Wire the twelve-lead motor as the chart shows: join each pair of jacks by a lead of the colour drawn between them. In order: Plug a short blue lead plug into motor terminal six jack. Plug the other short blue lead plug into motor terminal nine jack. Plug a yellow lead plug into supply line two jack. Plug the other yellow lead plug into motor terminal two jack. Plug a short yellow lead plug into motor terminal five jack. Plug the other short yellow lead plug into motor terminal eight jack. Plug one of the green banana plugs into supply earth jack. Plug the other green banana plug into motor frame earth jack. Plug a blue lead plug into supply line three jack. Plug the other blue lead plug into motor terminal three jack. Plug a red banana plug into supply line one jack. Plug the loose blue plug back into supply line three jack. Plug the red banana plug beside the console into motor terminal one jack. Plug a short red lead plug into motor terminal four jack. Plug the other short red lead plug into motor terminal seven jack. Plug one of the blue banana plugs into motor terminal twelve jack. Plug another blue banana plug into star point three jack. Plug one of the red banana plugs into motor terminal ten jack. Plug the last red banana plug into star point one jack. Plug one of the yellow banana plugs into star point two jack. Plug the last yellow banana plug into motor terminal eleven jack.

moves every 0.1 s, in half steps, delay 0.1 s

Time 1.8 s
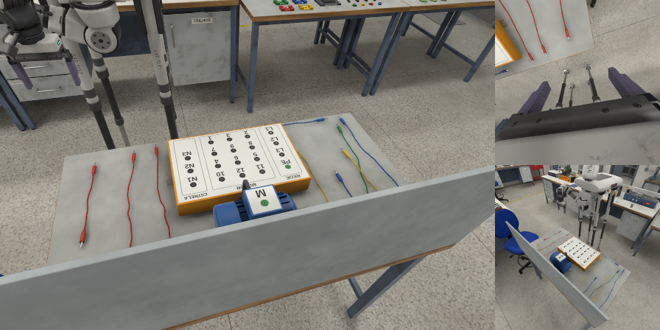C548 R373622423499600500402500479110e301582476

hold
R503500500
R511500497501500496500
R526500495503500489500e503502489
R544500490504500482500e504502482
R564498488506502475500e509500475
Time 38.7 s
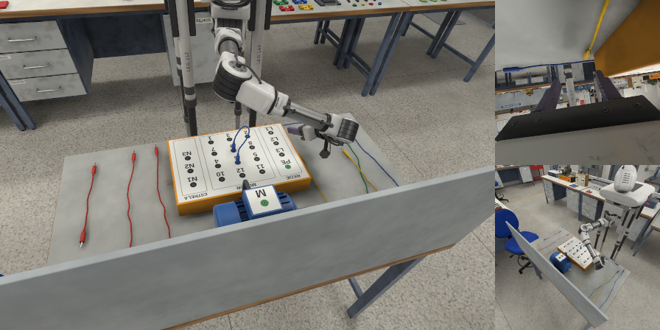C548 R552676457455556570417503444065e493613427

R500520503
R499508501
hold
hold
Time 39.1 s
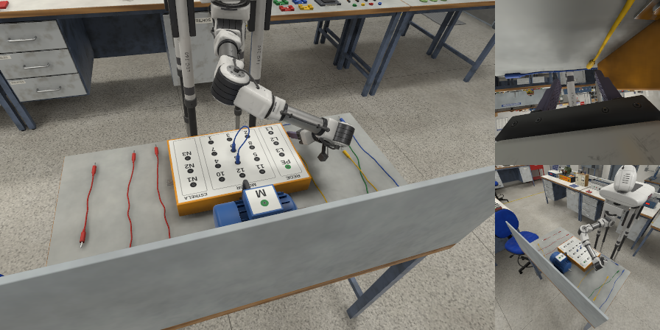C548 R552681458457557570417506444065e492616427

hold
R494504500500500503500
R486508500500500506500
R486514503499498507500
R490516504497496508500
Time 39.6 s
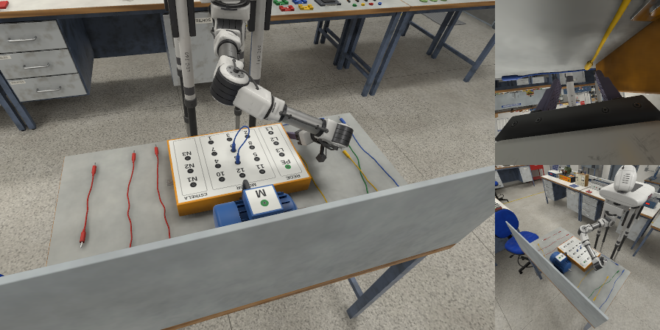C548 R550682458456556570417504445065e492616427

R494518506499498507500
R496518507500500506500
R496518507
R497516508
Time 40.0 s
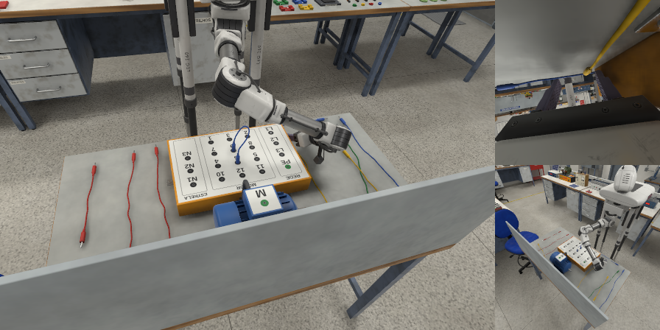C548 R549685459452554569418500443065e493618427

R499512504
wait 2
R500500500500500500460
R500500500500500500460
R500500500500498500460
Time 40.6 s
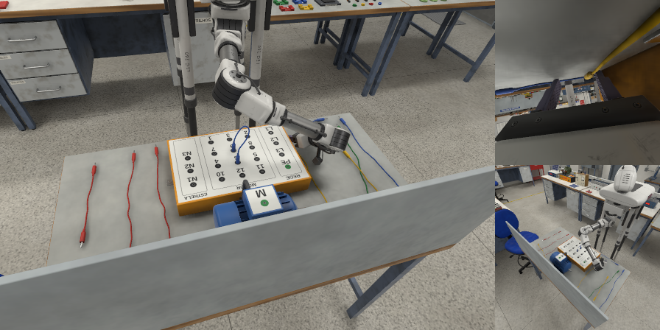C548 R548687460452554569418500443065e493619427

hold
R500500500500500500460
R500500500500500500460
R500500500500500500467
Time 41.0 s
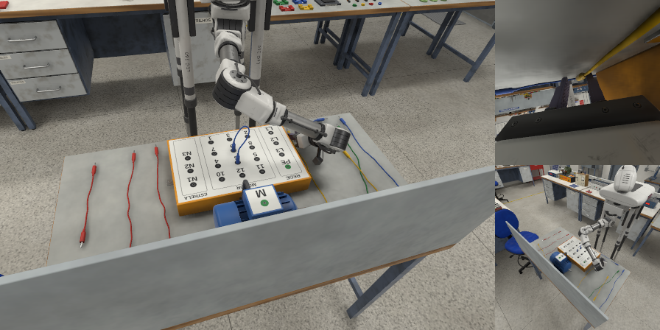C548 R548687460452554569418500443026e494619427

hold
hold
hold
hold
hold
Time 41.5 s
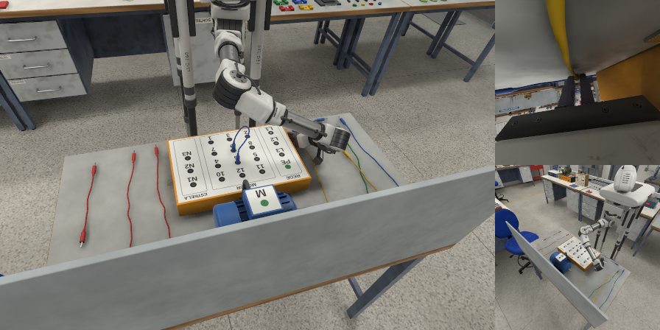C548 R548687460452554569418500443011e494619427

R497474497
R497448491497498497500e492458500
R493430482486488489500e483428503
R490430473472476480500
R489442469463468471500
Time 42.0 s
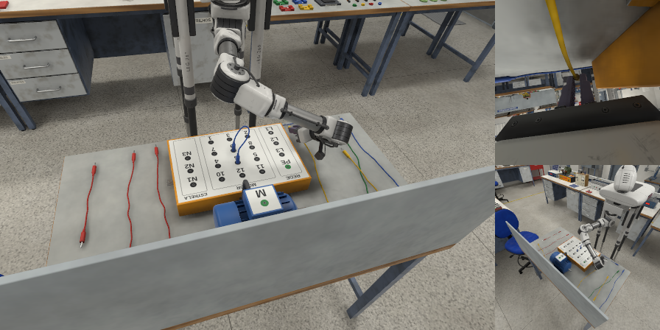C548 R548679458452558566420500441011e492612427

R489452472464466466500
R487464476466466463500
R487468479468466462500e442440518
R486470480469466460500
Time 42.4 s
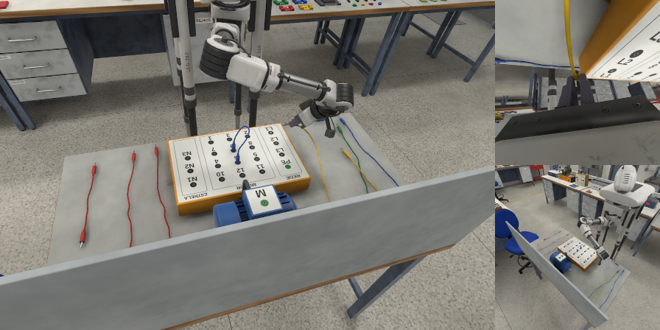C548 R546669452456581538435500424011e484597429

R486472480471466459500
R483476480474466456500
R482478479478466455500
R479478479481466455500
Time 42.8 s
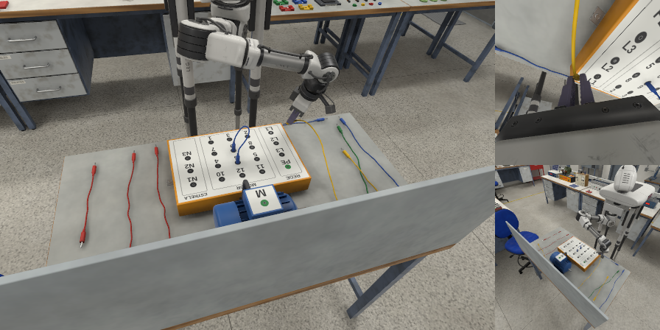C548 R543663448476596512456500410011e468589434

R478480477483466452500e375524547
R475484474485466450500
R472484471488466450500
R471486467491466450500
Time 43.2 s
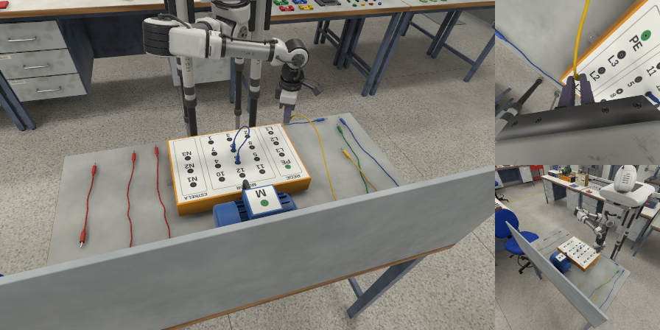C548 R538659444508600498478500402011e443593443

R471490462496466450500
R469500454498466452500e409622576
R469512452499468456500e433620572
R476528464500478469500e461596552
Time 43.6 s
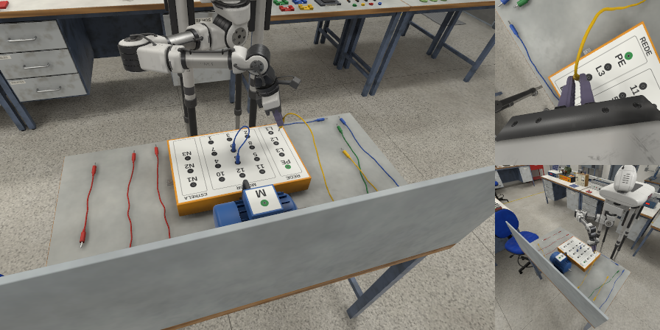C548 R533658437541591501502500400011e421615457

R487538482500488483500e484564530
R497530494
hold
hold
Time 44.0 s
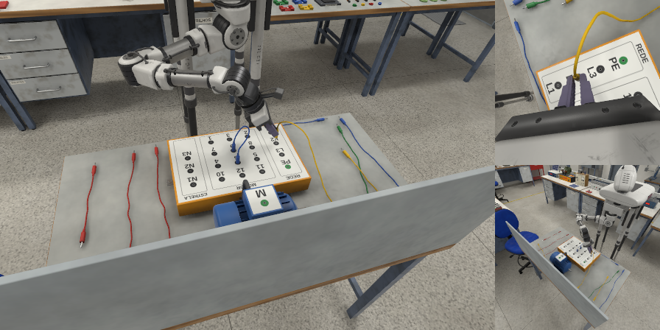C548 R530664432554584507513499401011e416630464

hold
hold
hold
hold
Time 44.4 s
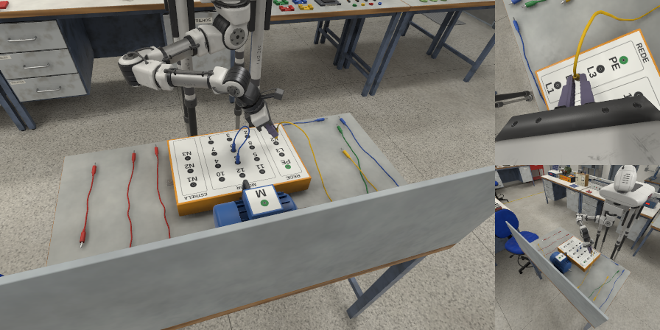C548 R530664432554584507513499401011e416629464

hold
R500502500501500499500
R504506501503500500500
R507510501504500501500
R507510501506500503500
R504510501
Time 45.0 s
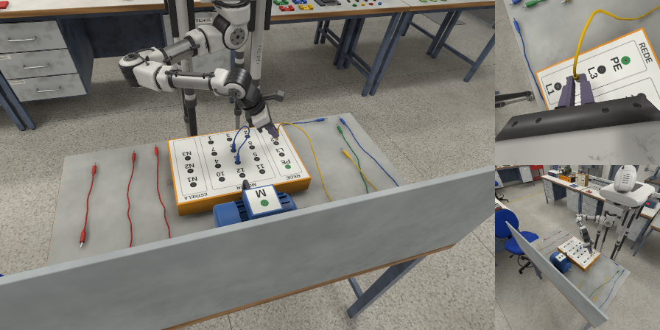C548 R531665432554584508513502401011e416630463

R501512501
R500512500
R500512500
R500512500
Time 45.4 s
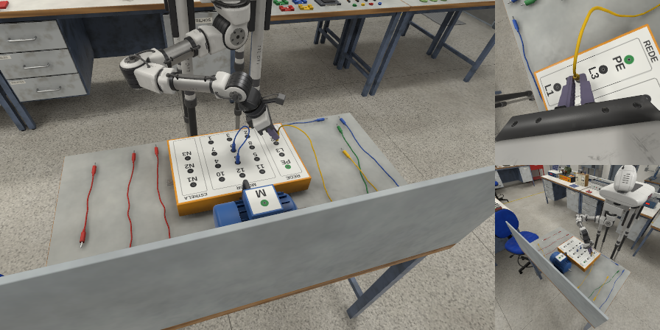C548 R531667432553584509513503401011e417631463

R500512500
R500514500
R500516500
R500516500
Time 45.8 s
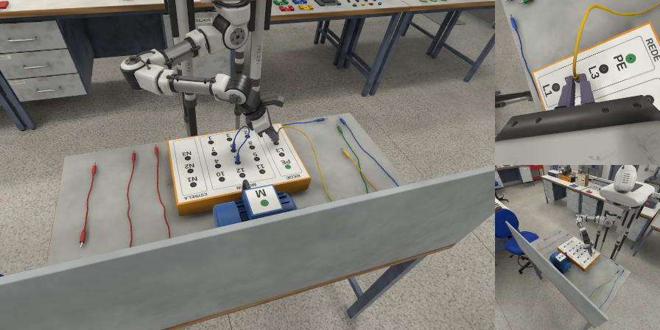C548 R531669432553584509513503401011e417632463

R500518500
R500520500
R500524500
R500524500
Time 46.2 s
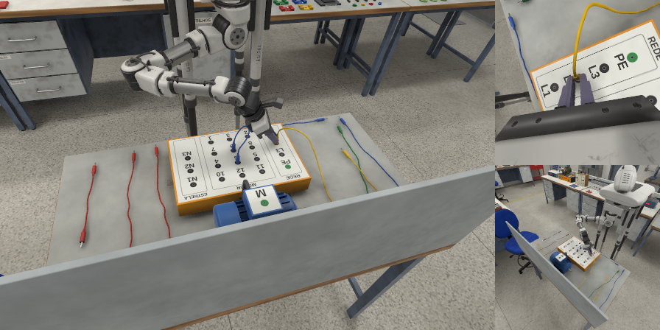C548 R531671432554584509513502401011e417634464

R500526500
R500530500e499500499
R500500497501500501500e500492497
Re501494496
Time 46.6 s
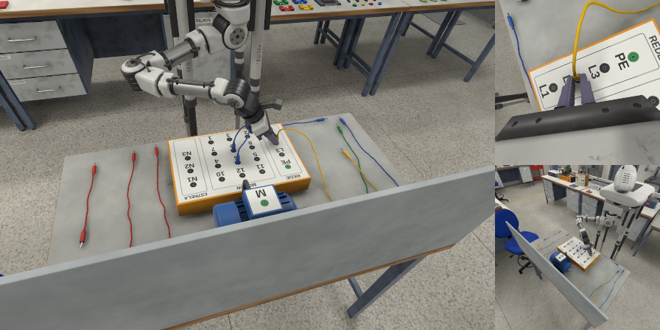C548 R531672432555583509513502401012e416635465

R501494499500500503500
hold
hold
R499494499
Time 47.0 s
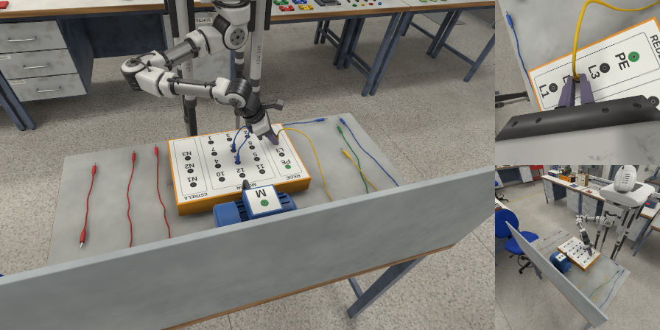C548 R531672432554584509513502401011e417634464

R499494499500500500500
hold
hold
hold
R500500500500500500500
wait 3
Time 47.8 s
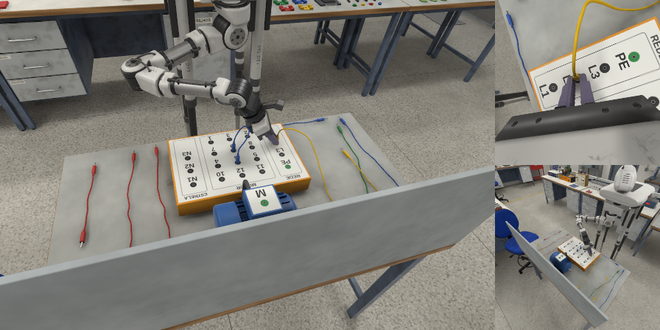C548 R531672432553584510513503401011e417634463

hold
hold
hold
hold
R500500500500500500519
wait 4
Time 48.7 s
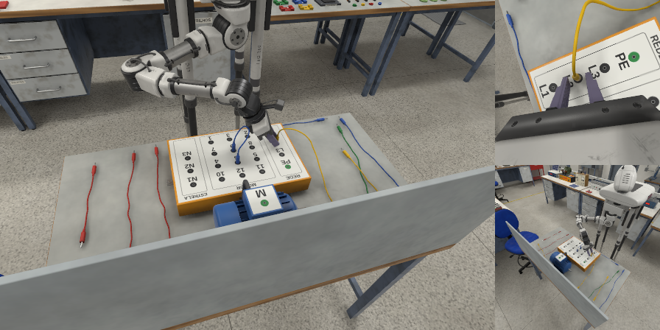C548 R531672432553584509513503401030e417634464

hold
R499496499
R490472498
R477442497
R465408495e484458513
R460390491e487444510
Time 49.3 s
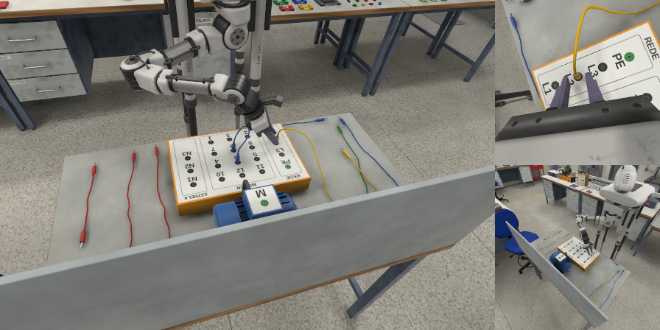C548 R529667432553584509513503401030e416632464

R473386476500490508500e507428479
R498398460497478517500
R532426441494466525500e581410406
R556456428491460531500e611416394
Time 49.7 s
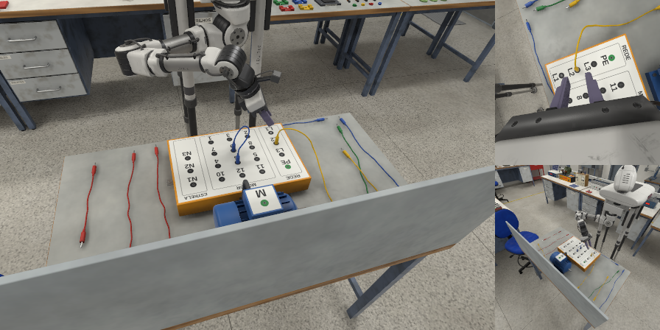C548 R524645427548587512519503402030e418618461

R570480426488456534500e630422398
R570494429486456534500
R566500436481456532500
R563504438477454531500
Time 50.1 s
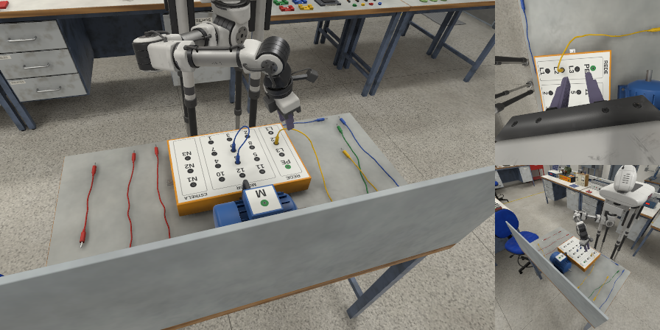C548 R536639413524596516546503411030e441603441

R559506440473454529500e616458461
R559508440471454528500e608462473
R556512443467454527500e592470482
R556516443467452524500e585480487
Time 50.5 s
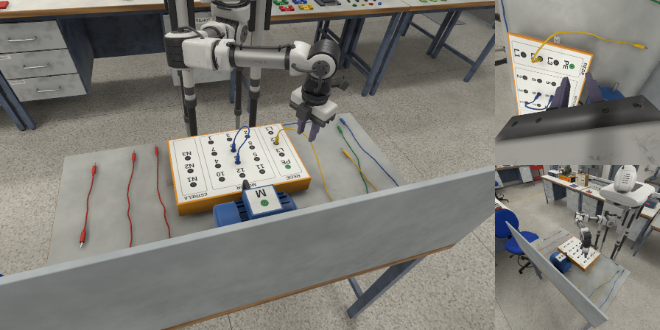C548 R548639401500600504571502430030e464595433

R553520442466452522500e571486492
R551524444463452519500e557492495
R550532445462454515500e541500496
R550538445462454512500e533506496
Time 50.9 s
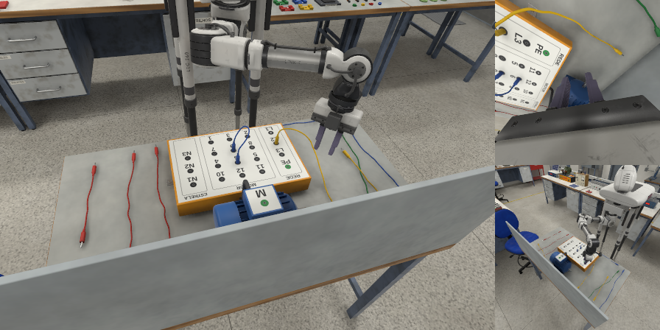C548 R559642390488597479590502456030e479592431

R547546445460452508500e520512495
R546552447459452507500e509518494
R544562448460454502500e499528493
R544570448460454500500e494536491
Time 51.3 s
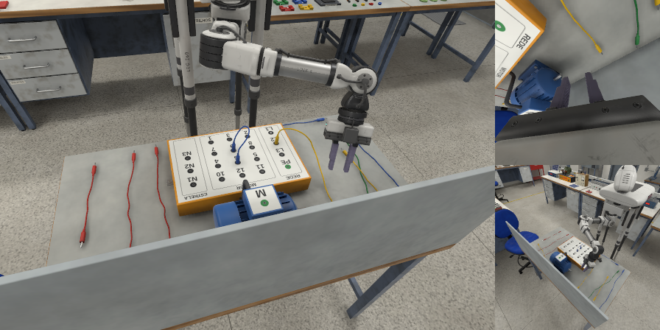C548 R568649380493587452599501486030e484594430

R544580448463454497500
R543586449465458495500
R537590455470464493500
R531588464477472494500
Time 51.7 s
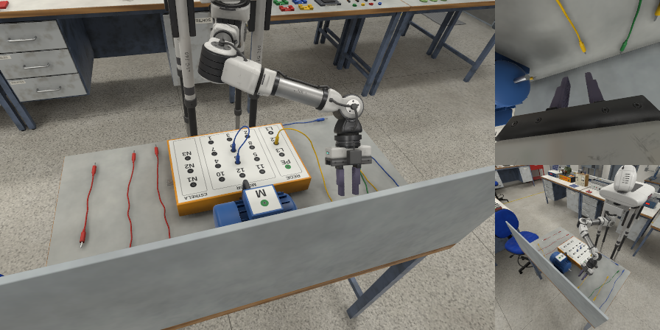C548 R577664369511573432599500516030e484602428

R520576475487482496500
R511558486493490499500
R503534494e504518499
Re500504500
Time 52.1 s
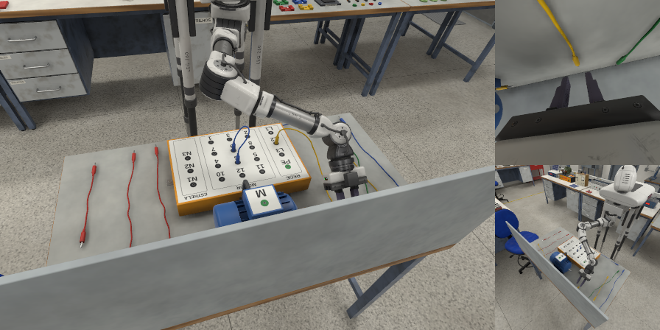C548 R582678364523565427595500530030e484613427

hold
R499502501
hold
hold
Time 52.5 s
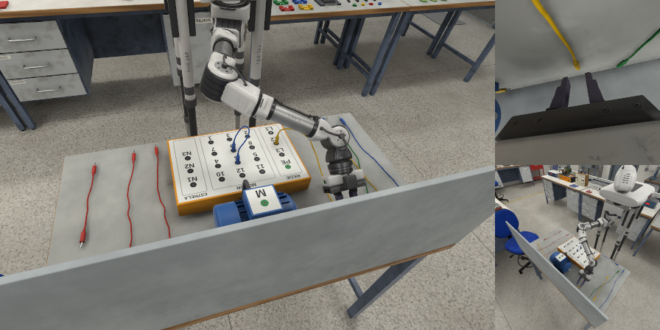C548 R582680363523564427595500531030e485613427

hold
R503510494499500499494
R507522490
R509532489500502500500
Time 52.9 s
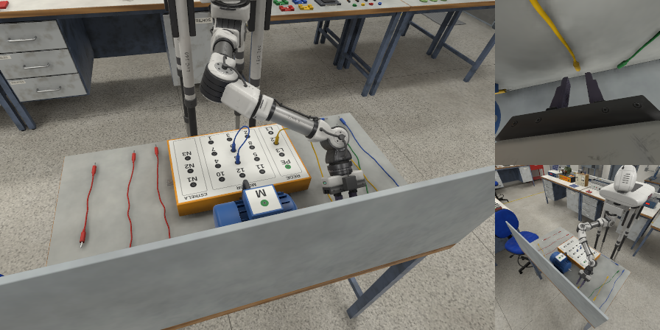C548 R582681363523564427595500531030e485614427

R506530489
R504526490
R503520492
R501512496
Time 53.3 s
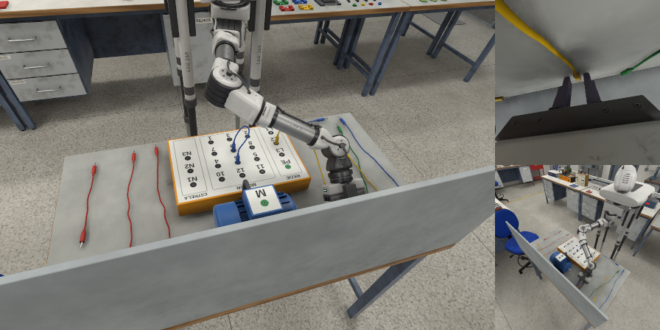C548 R584687361523564427595500530024e487618427

hold
hold
R500506497501500499476
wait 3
R501506499
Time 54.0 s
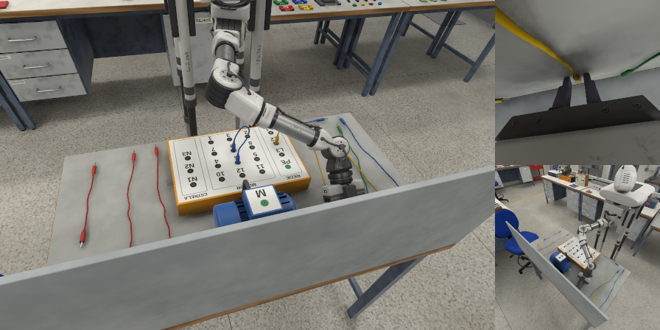C548 R584687361523564427596500529021e488619427

hold
hold
hold
R499476504
R490444510e482454501
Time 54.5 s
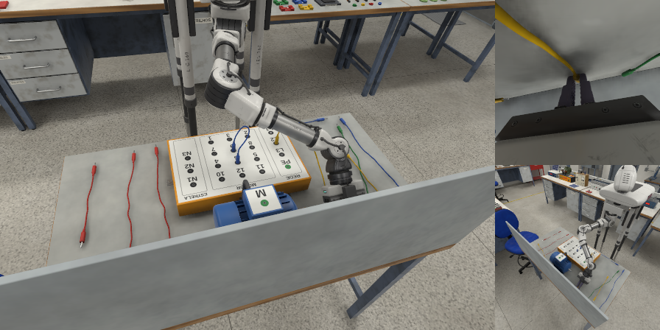C548 R583687360523564427596500529011e488619427

R471412528508504503500e463426505
R453406555518508504500
R440414573530512507500
R433428580537516509500
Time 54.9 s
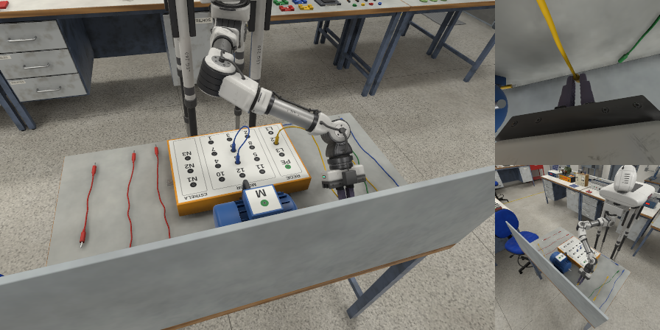C548 R579673366520568430596499527011e482608427

R430438580544520510500
R431446579547520510500e463452517
R434454576549522508500e465464515
R436460574552522505500e466476514
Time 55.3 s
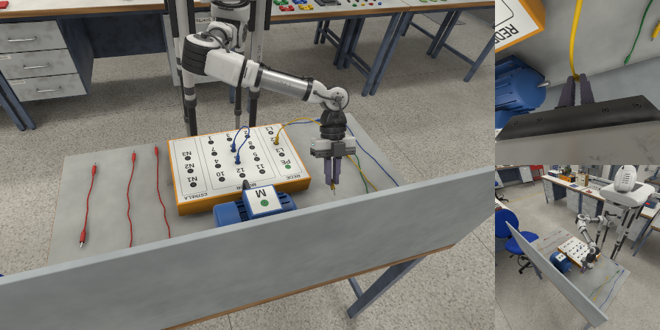C548 R565660381508586449599499515011e472596431

R434468570554524503500e465488512
R434472567554524500500
R434478564554524498500
R434484564554522498500
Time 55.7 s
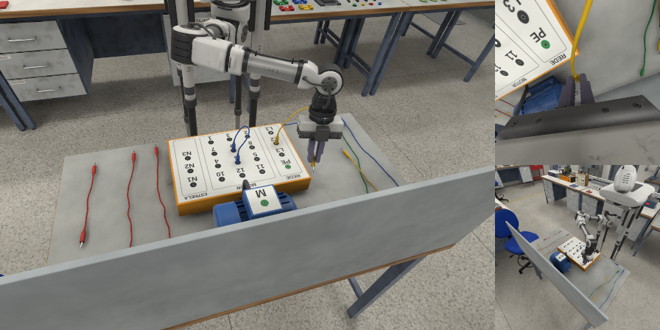C548 R552653395500598481600499498011e465593433

R432488564554522495500e443526514
R430492566554524492500e435528519
R426494567552524491500e425532526
R423496567550522488500e419542532
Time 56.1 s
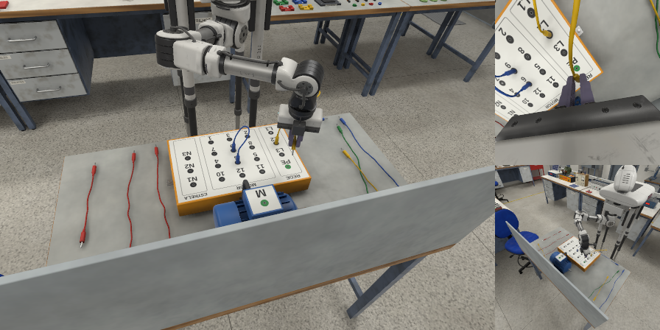C548 R538651408504599516598499482011e453597436

R419496571547522488500e412546542
R416500574545520486500e406548553
R413508580540518486500e402552566
R413518580535516488500e405554574
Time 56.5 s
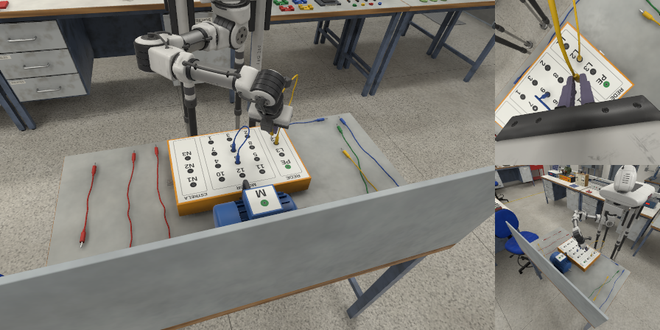C548 R523650422516588544594499467011e436606444

R427538571526512492500e420554570
R444554555517508494500e443550556
R470560532e469536534
R487552513
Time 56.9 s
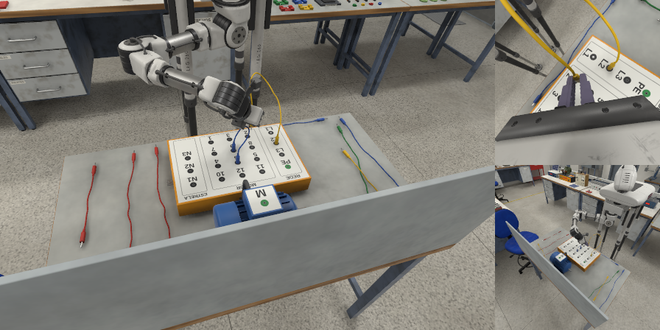C548 R508656436526577558591500458011e420616457

R497530503
hold
R500502500
hold
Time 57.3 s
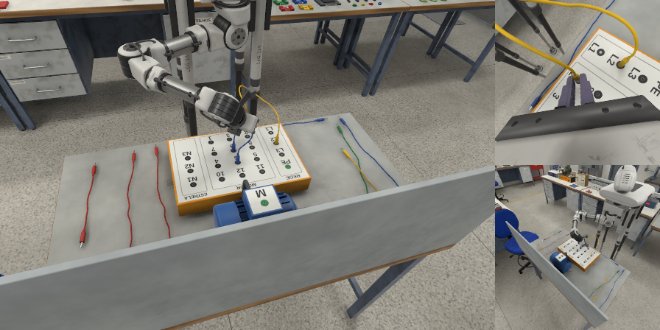C548 R506664438527577558591500458011e419619459

hold
hold
hold
hold
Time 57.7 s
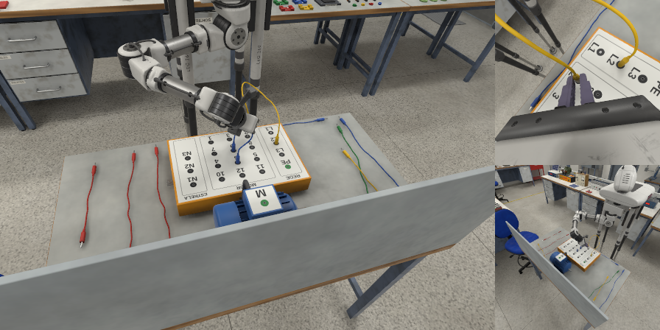C548 R507664438527577558591500458011e419620459

R500504503
R500508506
R500512506
R501512504
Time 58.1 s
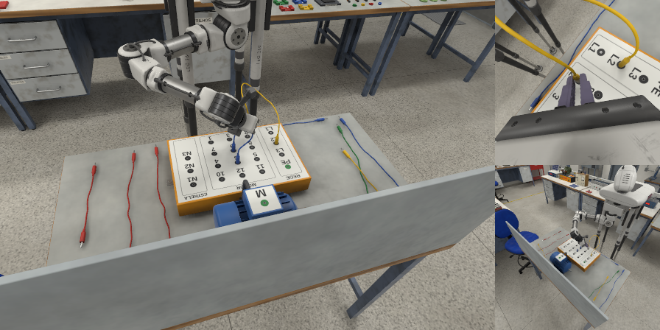C548 R507664438527577558591500458011e419620459

R501512501
R500512500
R500514500
R500514500
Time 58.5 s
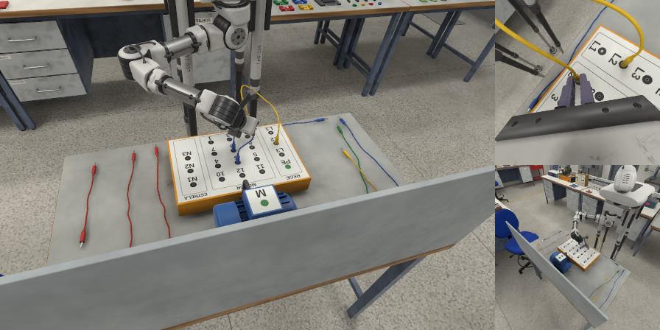C548 R507667439527577559591500458011e418621460

R500516500
R499514499e499498501
R499516499
R499516499
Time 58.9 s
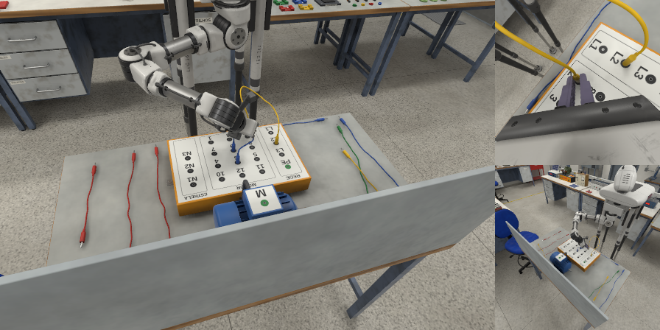C548 R507669439527576559591500458011e418623460

R500518500
R500520500
R500524500
R500526500
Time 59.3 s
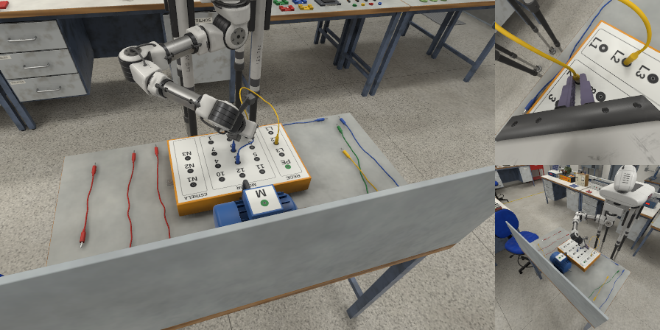C548 R507670439527576559591500458011e418623460

R499526499
R499502499500500500500
hold
hold
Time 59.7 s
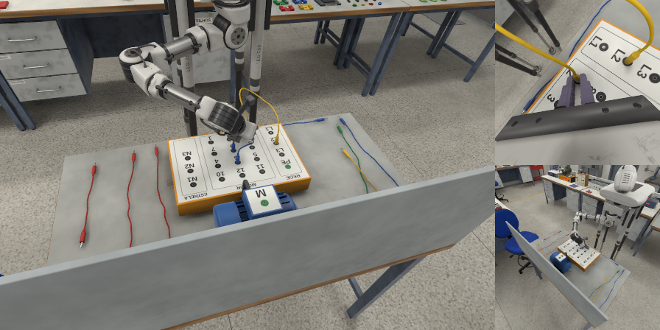C548 R507671439528576559591500458011e419624460

hold
hold
hold
hold
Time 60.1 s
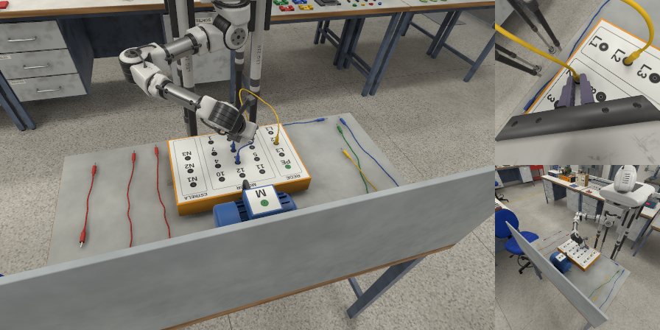C548 R507671439527576559591500458011e418624460

R499498499
hold
hold
R499498499499500501519
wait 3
